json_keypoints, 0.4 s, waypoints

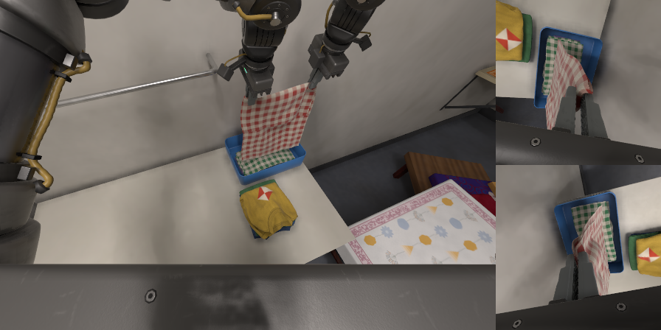R 661 -204 425, 25 9 -96, -90 -36 -26, 3. L 581 -7 425, 24 10 -96, 90 35 26, 8. Base. Head 0 56. Camera 121 0 759, 56 0 -83, 0 -100 0
{"right": {"points": [631.3, -215.1, 540.7, 671.0, -199.7, 427.9, 650.4, -207.9, 421.9]}, "left": {"points": [552.3, -18.7, 540.5, 594.2, -1.7, 428.4, 568.6, -11.8, 421.0]}, "base": [0.0, 0.0, 0.000], "head": [0.001, 0.977]}

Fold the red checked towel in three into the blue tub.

{"right": {"points": [631.0, -216.5, 512.3, 671.7, -200.6, 399.8, 648.9, -209.7, 393.1]}, "left": {"points": [550.6, -20.0, 511.9, 591.9, -3.7, 399.7, 569.7, -12.4, 393.0]}, "base": [-0.5, 0.0, 0.000]}
